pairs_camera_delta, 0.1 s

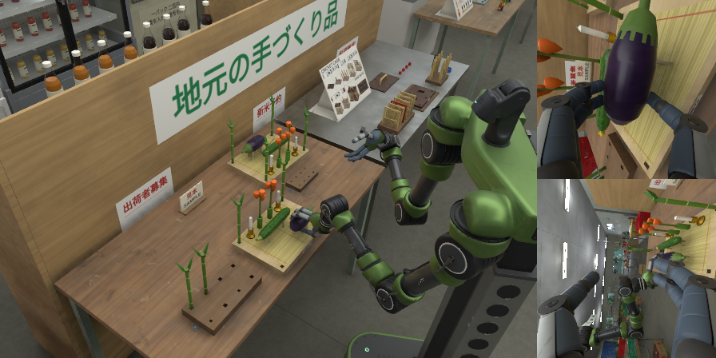R 330 -118 1825, -85 34 -40, -10 64 76, 75, tips 0 -47 145, 12 45 147, -12 45 147. L 119 171 1789, -64 8 76, 51 79 34, 53, tips 0 34 145, 12 -37 147, -12 -36 146. Base. Camera 1372, 3 -77 -64

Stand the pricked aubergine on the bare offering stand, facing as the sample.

R: position x=+0 y=+0 z=+0 rotation rx=-0.1 ry=+0.0 rz=+0.0 grip=+1 thumb thumb_x=+0 thumb_y=+0 thumb_z=+0 index index_x=+0 index_y=+0 index_z=+0 middle middle_x=+0 middle_y=+0 middle_z=+0 | L: position x=+0 y=+2 z=+2 rotation rx=+0.3 ry=+0.1 rz=+0.0 grip=-15 thumb thumb_x=+0 thumb_y=-12 thumb_z=-2 index index_x=+0 index_y=+10 index_z=-1 middle middle_x=+0 middle_y=+11 middle_z=-1 | base forward=+0 left=+0 turn_left=+0.0
